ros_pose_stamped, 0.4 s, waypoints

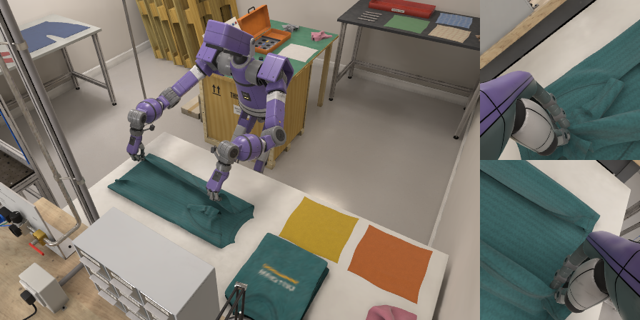R 622 -250 857, -32 0 -95, 95 0 -32, 0, tips 11 46 122, 21 54 125, 3 57 126, -12 50 122. L 661 243 897, -10 0 -100, -100 0 10, 0, tips 16 -43 122, 22 -56 125, 4 -54 124, -13 -52 122. Base. Camera 1493 944 2067, -62 -42 -67, -55 83 -2
right_pose: {position: {x: 0.6224, y: -0.2496, z: 0.8566}, orientation: {x: -0.699, y: -0.696, z: 0.113, w: 0.116}}
right_gripper: {position: 0.0000}
right_thumb: {thumb_x: 0.0111, thumb_y: 0.0460, thumb_z: 0.1218}
right_index: {index_x: 0.0212, index_y: 0.0541, index_z: 0.1251}
right_middle: {middle_x: 0.0030, middle_y: 0.0573, middle_z: 0.1265}
right_ring: {ring_x: -0.0122, ring_y: 0.0496, ring_z: 0.1216}
left_pose: {position: {x: 0.6605, y: 0.2430, z: 0.8965}, orientation: {x: 0.705, y: -0.708, z: -0.035, w: 0.035}}
left_gripper: {position: 0.0000}
left_thumb: {thumb_x: 0.0164, thumb_y: -0.0425, thumb_z: 0.1223}
left_index: {index_x: 0.0217, index_y: -0.0560, index_z: 0.1247}
left_middle: {middle_x: 0.0043, middle_y: -0.0542, middle_z: 0.1238}
left_ring: {ring_x: -0.0126, ring_y: -0.0518, ring_z: 0.1215}
base: {forward: 0.0000, left: 0.0000, turn_left: 0.000}

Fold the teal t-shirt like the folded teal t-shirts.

right_pose: {position: {x: 0.6406, y: -0.2493, z: 0.8375}, orientation: {x: -0.696, y: -0.694, z: 0.130, w: 0.130}}
right_thumb: {thumb_x: 0.0170, thumb_y: 0.0562, thumb_z: 0.1178}
right_index: {index_x: 0.0201, index_y: 0.0448, index_z: 0.1212}
right_middle: {middle_x: 0.0040, middle_y: 0.0497, middle_z: 0.1232}
right_ring: {ring_x: -0.0122, ring_y: 0.0499, ring_z: 0.1215}
left_pose: {position: {x: 0.7017, y: 0.2436, z: 0.8538}, orientation: {x: 0.705, y: -0.708, z: -0.024, w: 0.024}}
left_thumb: {thumb_x: 0.0164, thumb_y: -0.0517, thumb_z: 0.1188}
left_index: {index_x: 0.0208, index_y: -0.0477, index_z: 0.1217}
left_middle: {middle_x: 0.0044, middle_y: -0.0520, middle_z: 0.1228}
left_ring: {ring_x: -0.0126, ring_y: -0.0525, ring_z: 0.1215}
